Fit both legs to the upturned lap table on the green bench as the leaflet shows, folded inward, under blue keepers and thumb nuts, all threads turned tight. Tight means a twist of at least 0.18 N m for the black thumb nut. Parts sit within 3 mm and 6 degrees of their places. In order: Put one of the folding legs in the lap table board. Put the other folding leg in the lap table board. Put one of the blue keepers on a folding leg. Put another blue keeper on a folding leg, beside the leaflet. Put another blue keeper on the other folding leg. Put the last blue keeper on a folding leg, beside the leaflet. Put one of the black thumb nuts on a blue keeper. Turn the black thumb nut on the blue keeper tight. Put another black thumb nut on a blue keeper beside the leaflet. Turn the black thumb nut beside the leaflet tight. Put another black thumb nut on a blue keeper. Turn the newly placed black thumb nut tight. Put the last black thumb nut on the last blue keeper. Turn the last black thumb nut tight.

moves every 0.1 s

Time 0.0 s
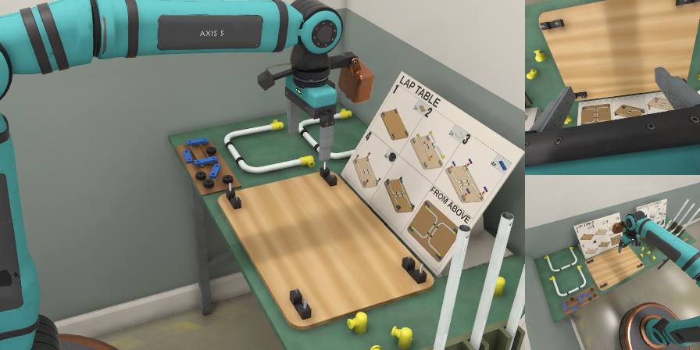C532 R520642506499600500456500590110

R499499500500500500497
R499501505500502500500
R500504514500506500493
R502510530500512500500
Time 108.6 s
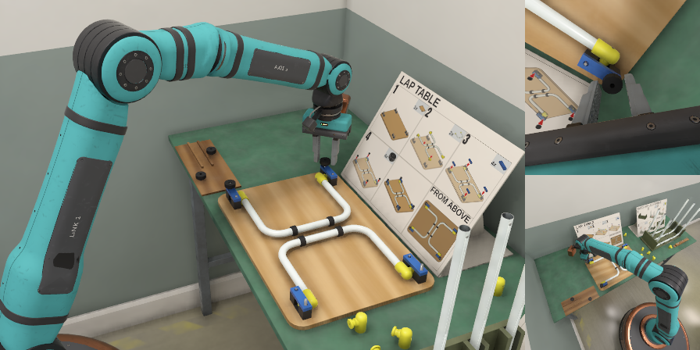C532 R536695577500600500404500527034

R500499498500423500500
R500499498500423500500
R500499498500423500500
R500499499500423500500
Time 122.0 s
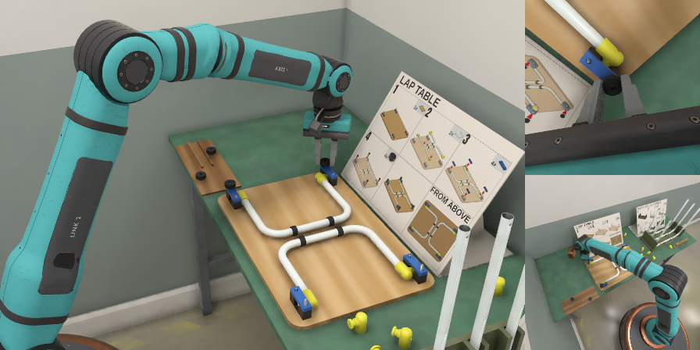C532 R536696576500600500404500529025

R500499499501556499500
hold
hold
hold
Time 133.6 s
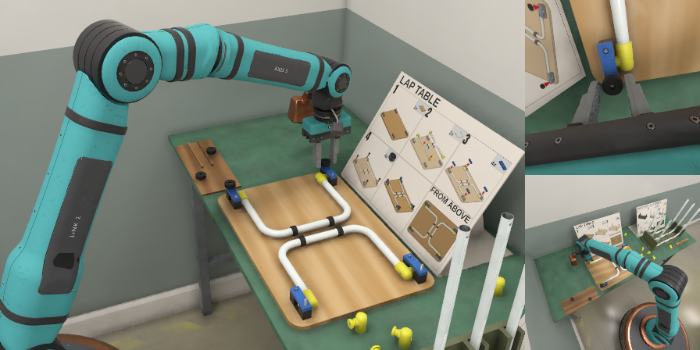C532 R537697577500600500413500450034

R500499499499423500500
R500499499499423500500
R499499499499422500500
R499498499499422500500
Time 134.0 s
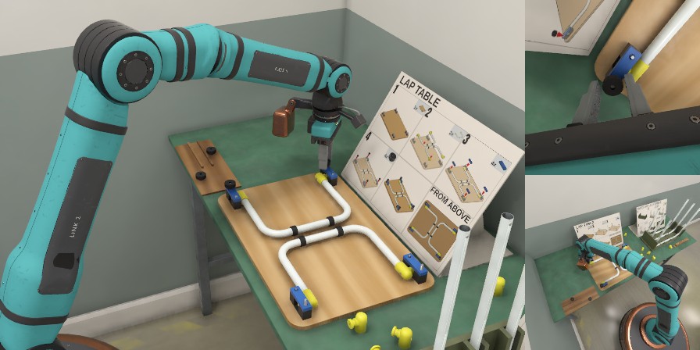C532 R537697576500600500465500406034

R499498499499426500500
R500498499500444500500
R500499499500468500467
R500499499500505500500
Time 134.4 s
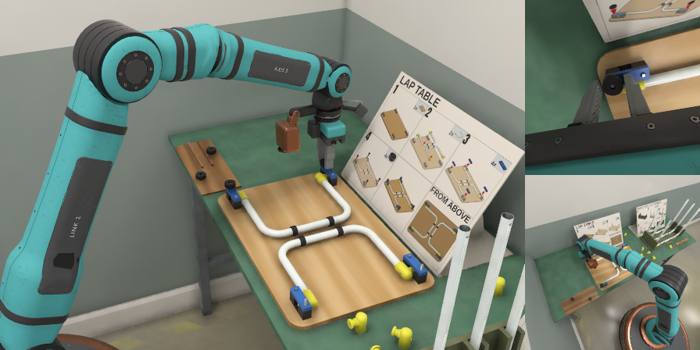C532 R537697576500600500538500408026

R500499499500538500500
R500499499500561500500
R499499499500572500500
R499499499501576500500
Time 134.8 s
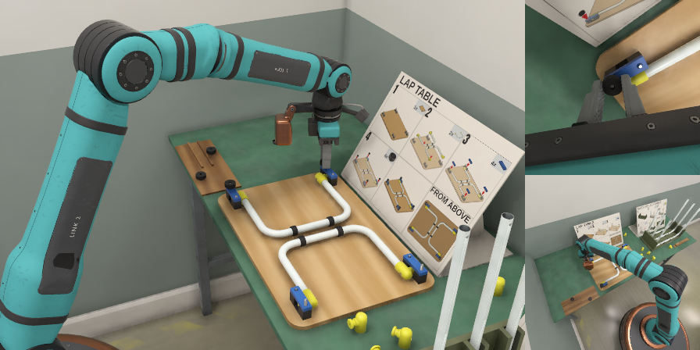C532 R537697576500600500493500400025

R499499499501577500500
R500499499501578500500
R500499499501578500500
R500499499501578500500
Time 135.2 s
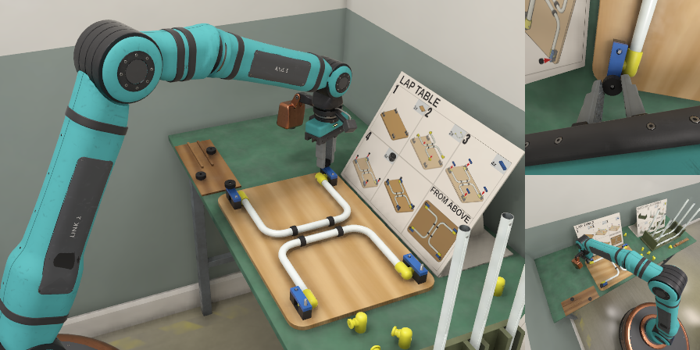C532 R537697576500600499424500435025

R500499499501578500500
R500499499501578499500
R500499500501578499500
R500499500501578499500
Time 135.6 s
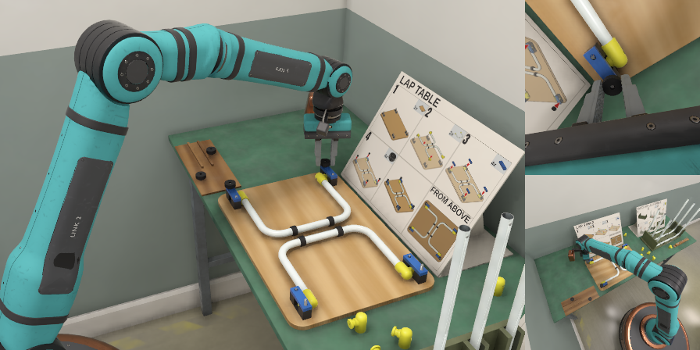C532 R537697576499600499400499509025

R500499500501574499500
R500499500501556499500
hold
hold
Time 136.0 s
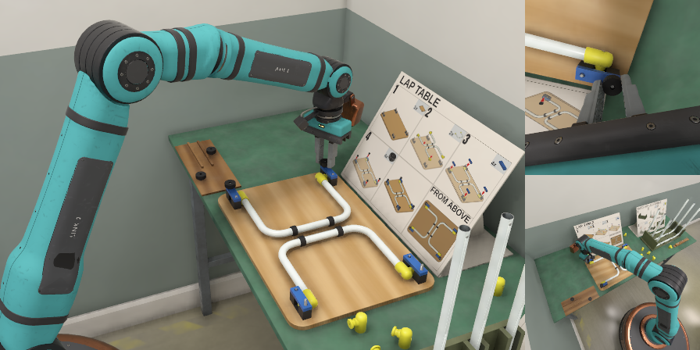C532 R536697576499600500426500567025

hold
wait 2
R500499499500500500500
hold
hold
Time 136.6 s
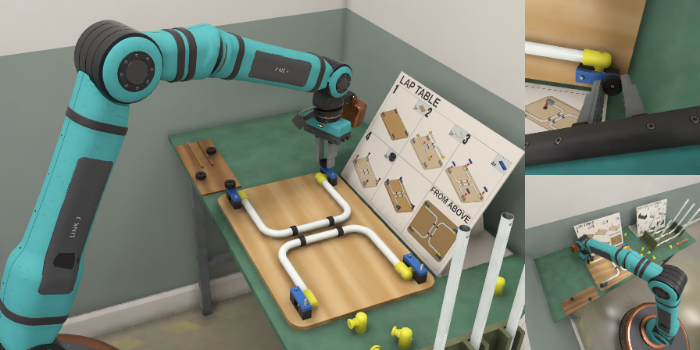C532 R536697576499600500430500571025

hold
R500499499500477499510
R500499500500455499508
R499499500500435499500
R499498499500427500500
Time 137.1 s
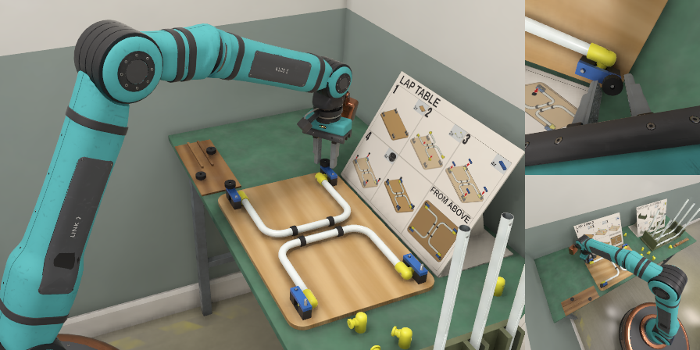C532 R537697577500600500411500545033

R499498499500424500500
R500498499500423500500
R500498499500423500500
R500498499500423500500
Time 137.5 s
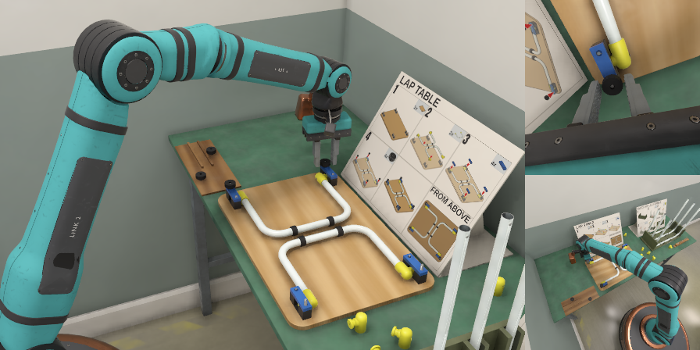C532 R536697577500600500405500468033

R500498499499423500500
R499499499499423500500
R499499499499422500500
R499499499499422500500
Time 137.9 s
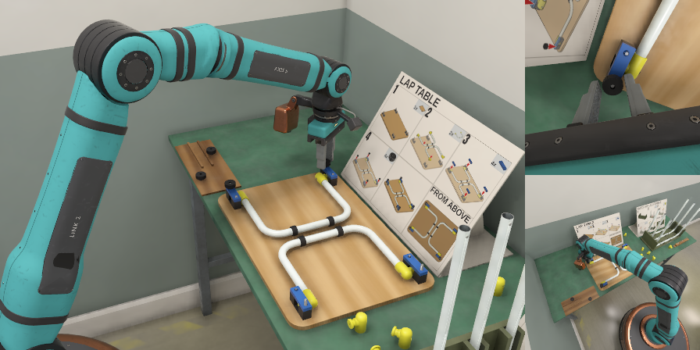C532 R536697577500600500456500410033

R500498499500422500500
R500498499500426500500
R500498499500444500500
R500499499499469500467
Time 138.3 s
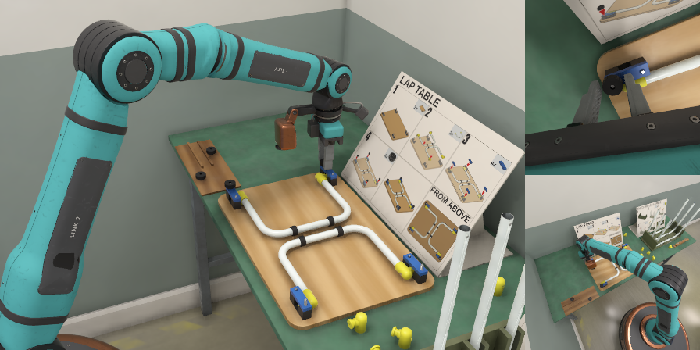C532 R537697576500600501530501405033

R499499499499505500500
R499499499500536500500
R499499499500558500500
R499499499501569500500
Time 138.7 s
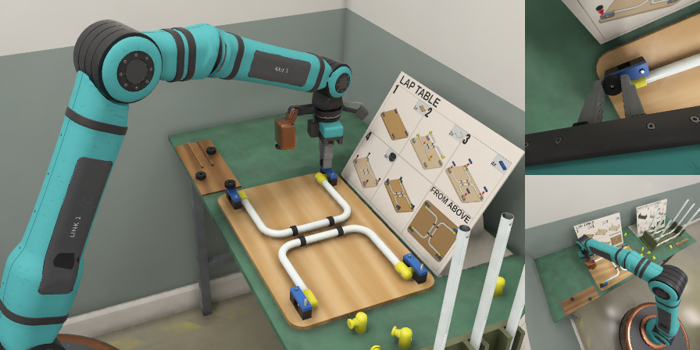C532 R537697576500600500514500401024

R499499499501573500500
R499499499501574500500
R499499499501575500500
R500499499501575500500
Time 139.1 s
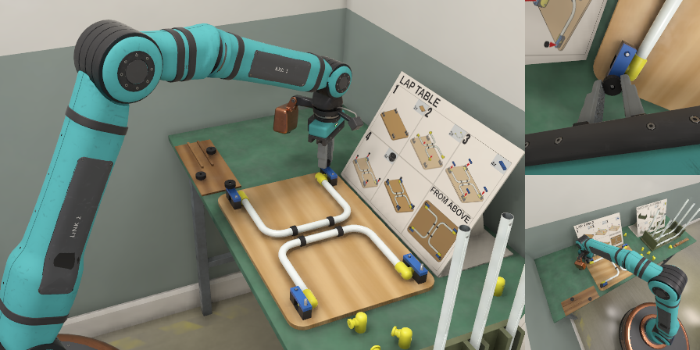C532 R537697576500600499442499418024

R500499499501575500500
R500499499501575499500
R499499499501576499500
R499499499501574499500
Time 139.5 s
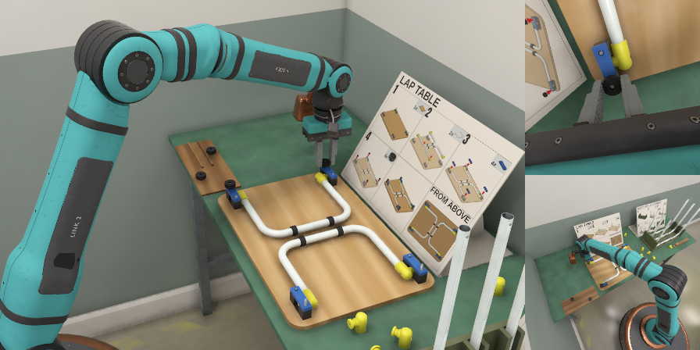C532 R537697576500600500402499481024

R500499499500485500500
hold
hold
hold
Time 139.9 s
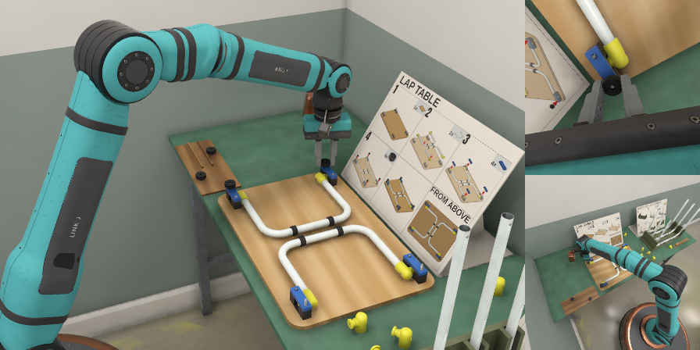C532 R537697576500600500400500494024

hold
R500498499500497500500
R500498499500505500500
R500498499500507500500
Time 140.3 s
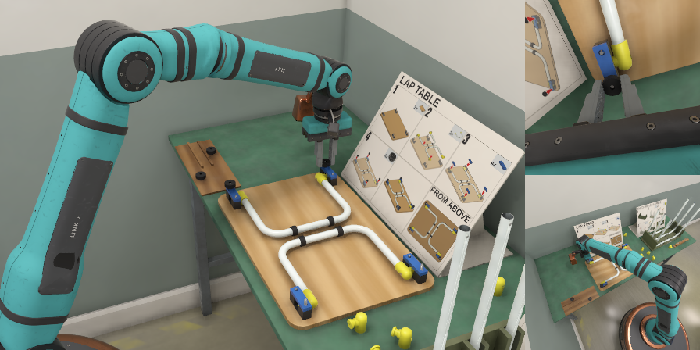C532 R537697576500600500404500471024

hold
hold
R500498499501503500500
hold
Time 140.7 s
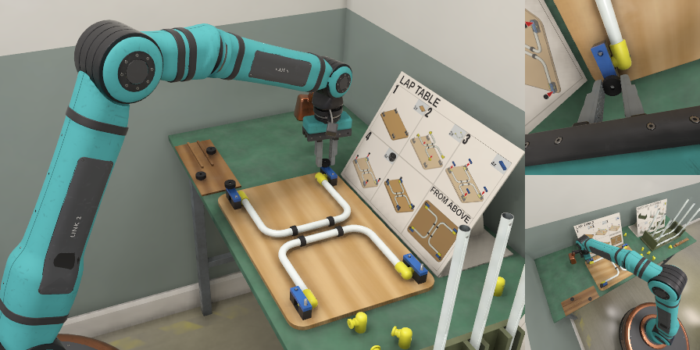C532 R537697576500600499403499475024

hold
R500498499500502500513
hold
R500498499500501500500
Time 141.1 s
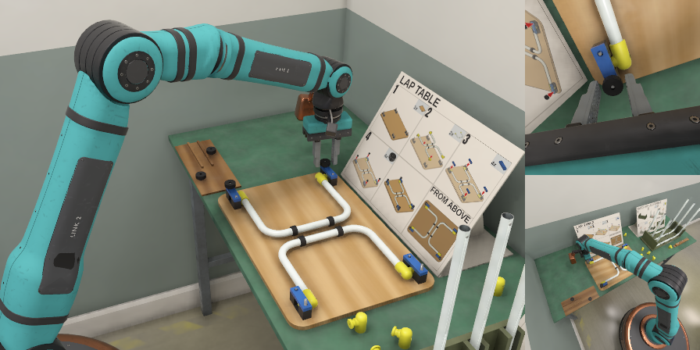C532 R537697576500600500403499476037

R499499499
R499497499
R499489499
R496478499
R481468497
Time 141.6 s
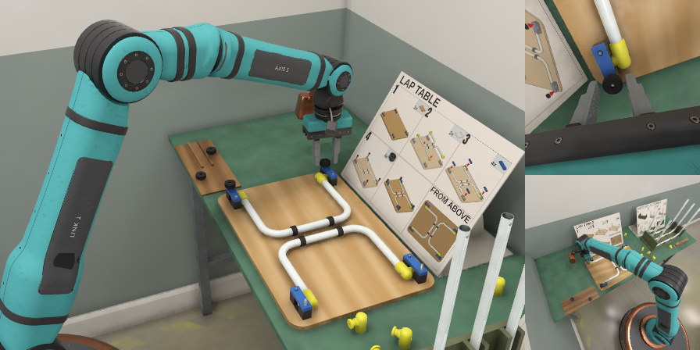C532 R536695576499600500403499477037

R462464494
R439471490
R421482487
R410493485
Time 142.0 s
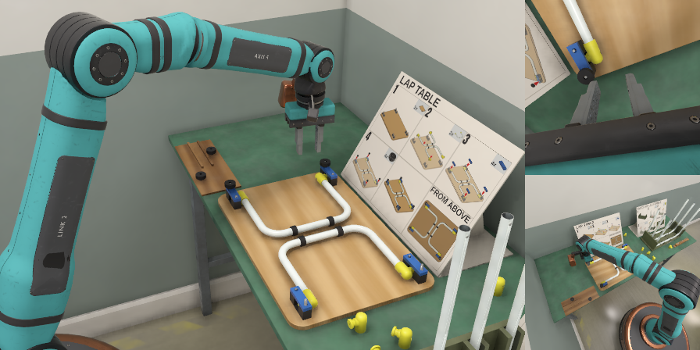C532 R526687575500600500403500477037

R404498484
R402500484
R402500483
R402500483
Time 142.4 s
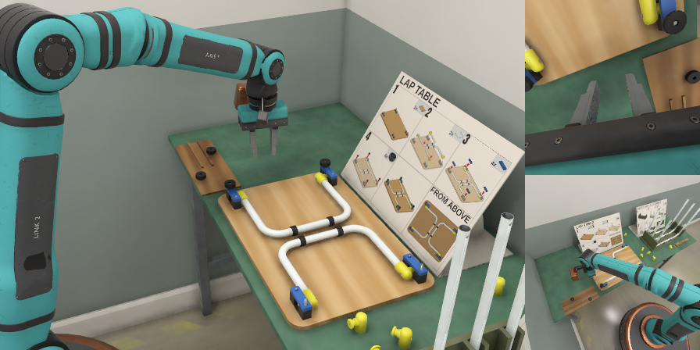C532 R494686570500600500403500476037

R403502484
R409509485
R421518487
R443525490
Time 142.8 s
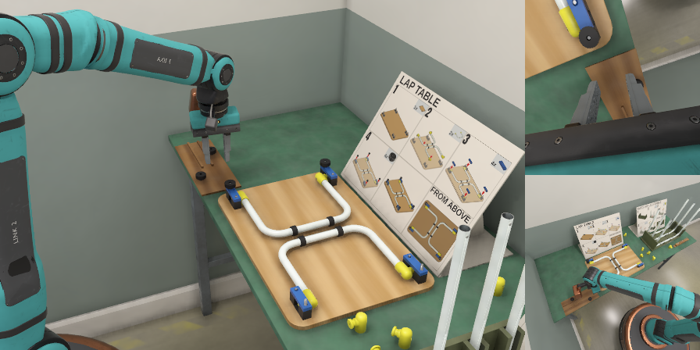C532 R467688566500600500403500477037

R466528493
R484522497
R493513498
hold
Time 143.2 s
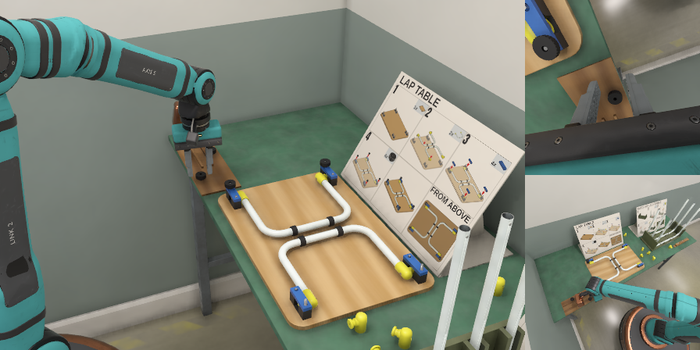C532 R459695564500600499403500477037

hold
hold
hold
R500499507501503500500
R499499516501506500500
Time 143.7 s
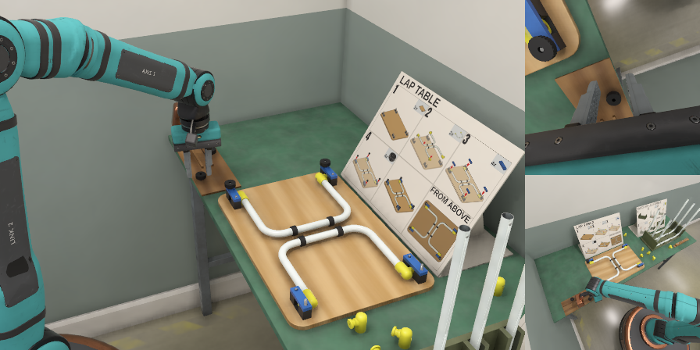C532 R458696565500600500403499477037

R499501529501510500500
R498504537501513500500
R498512533500511499500
R498519522500508499500
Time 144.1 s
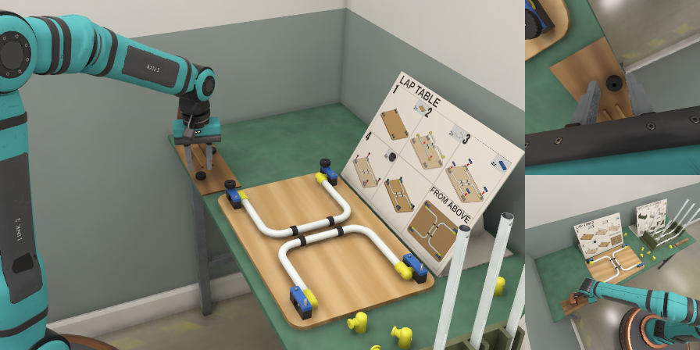C532 R458697572500600500401500486037

R499522511
R499521504
R500515501
R500508500501500500500
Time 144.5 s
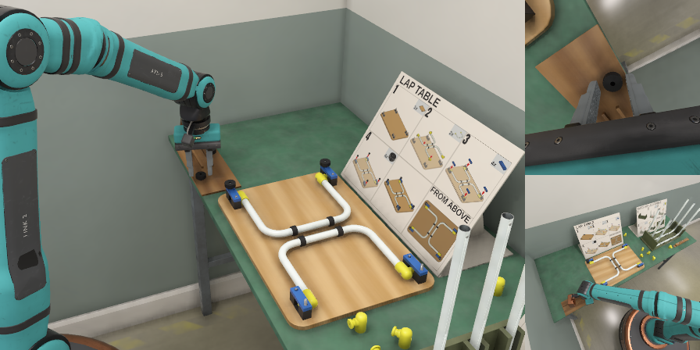C532 R458704577500600500400500491037

hold
R499500498501500500464
hold
hold
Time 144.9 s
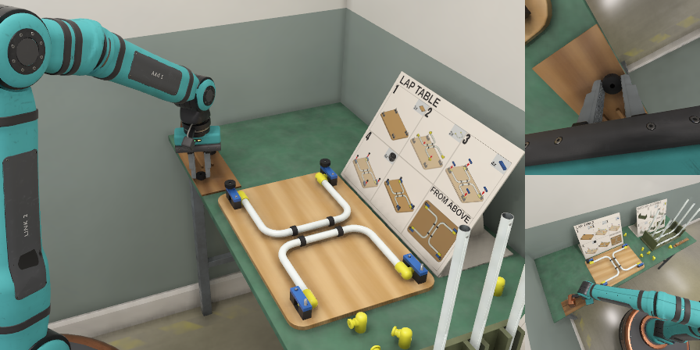C532 R458705577500600501400500491024

hold
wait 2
R500488499
R500476499
R502455496500499500500
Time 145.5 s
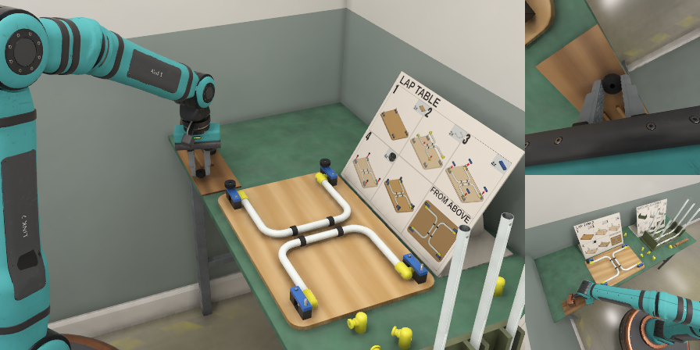C532 R458702577500600501400500491024

R504441489499497500500
R514445469499491500500
R525459446499484500500
R534477427500478500500
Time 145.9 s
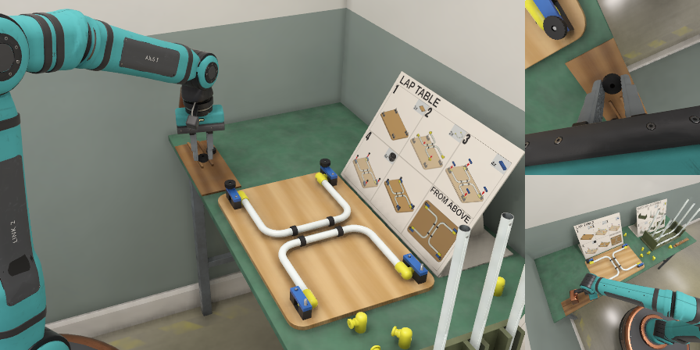C532 R462687568500600500402500482024

R539488416500475500500
R540494412499473500500
R541497410499473500500
R541498409499472500500
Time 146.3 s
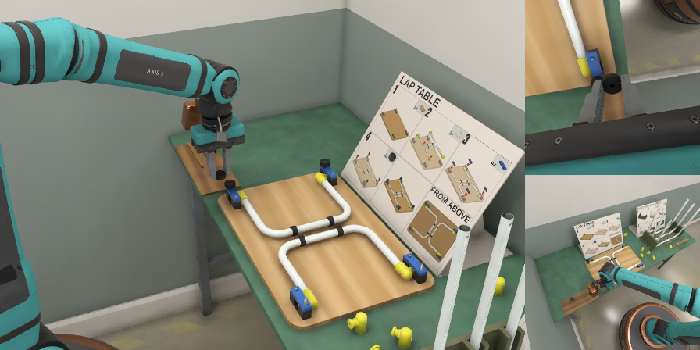C532 R474685543499600501410500456024

R542498409499473499500
R542499409499472499500
R542499409498473499500
R542499409498473499500
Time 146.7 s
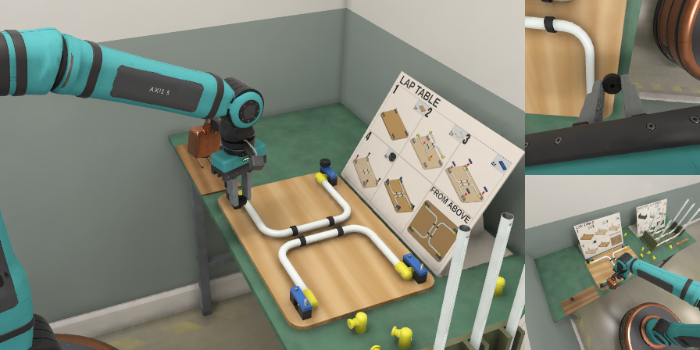C532 R487684516499600501426500433024

R542498409498473499500
R541498409499472499500
R541499409499472499500
R541499409498472499500
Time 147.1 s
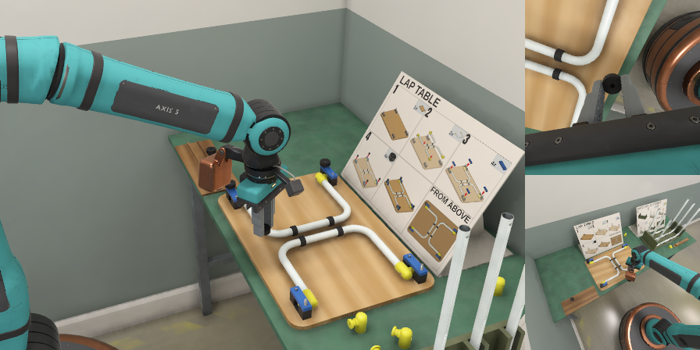C532 R499684490500600502448501414024

R542499410498473499500
R540499414498474500500
R537499420498476500500
R530499434498480500500
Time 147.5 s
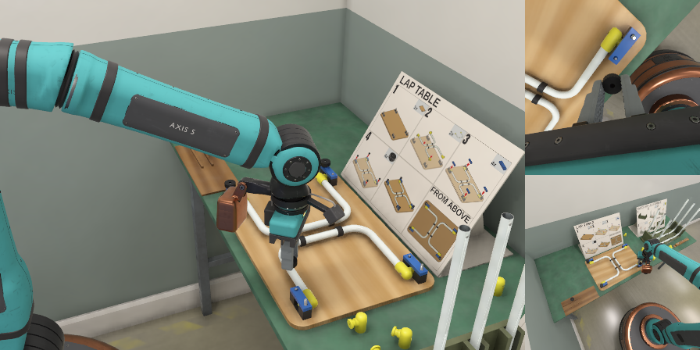C532 R511684465499600501473501404024

R523499450499485499500
R514499469499491499500
R507499484
hold
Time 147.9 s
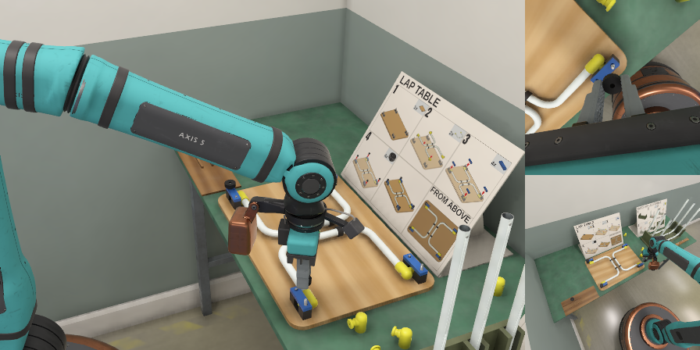C532 R516684456500600501482501402024

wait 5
R499499501
hold
hold
R499505501
R500512500
